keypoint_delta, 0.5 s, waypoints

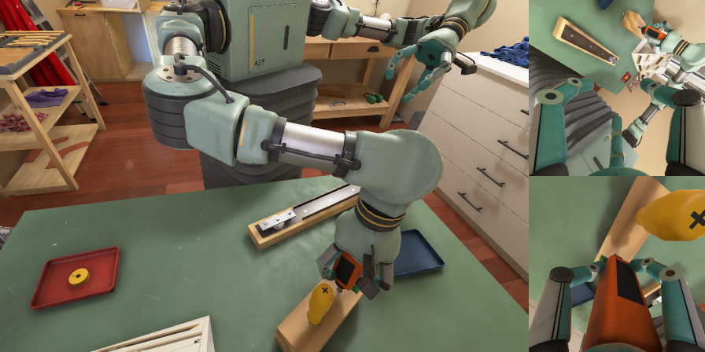R 164 415 226, 0 100 0, -68 0 73, 41, tips 0 -26 145, 26 14 146, -25 14 146. L 354 228 604, -61 62 -50, 29 -41 -87, 76, tips 0 46 146, 40 -23 146, -40 -23 147. Base. Camera 558, 3 66 75, 100 -4 0

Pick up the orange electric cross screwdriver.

R500408507490501511510501490t500523489i468483481m532483481 L478561430485482503486482493t500499499i500500500m500500500 B500500500
